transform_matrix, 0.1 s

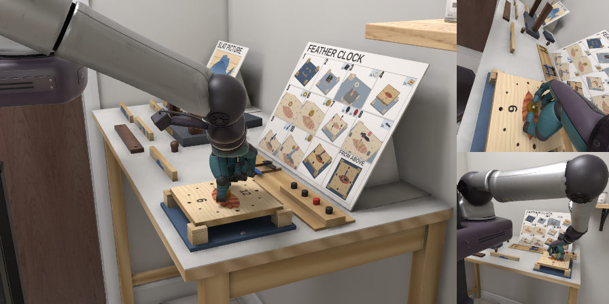R 396 -198 41, 0 0 -100, 34 94 0, 12, tips 19 28 107, 19 65 109, 7 45 63, -10 43 56, -22 41 51. Base. Camera 240 -1010 410, 19 93 -32, 98 -20 -2
matrix: -0.942 0.335 0.004 0.396 0.335 0.942 0.000 -0.198 -0.004 0.002 -1.000 0.041; gripper: 0.012; thumb: 0.019 0.028 0.107; index: 0.019 0.065 0.109; middle: 0.007 0.045 0.063; ring: -0.010 0.043 0.056; little: -0.022 0.041 0.051
base: 0.000 0.000 0.000

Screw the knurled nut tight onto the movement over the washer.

matrix: -0.941 0.338 0.004 0.396 0.338 0.941 0.000 -0.198 -0.004 0.001 -1.000 0.040; gripper: 0.020; thumb: 0.018 0.022 0.107; index: 0.018 0.071 0.108; middle: 0.007 0.044 0.068; ring: -0.010 0.041 0.060; little: -0.022 0.041 0.054
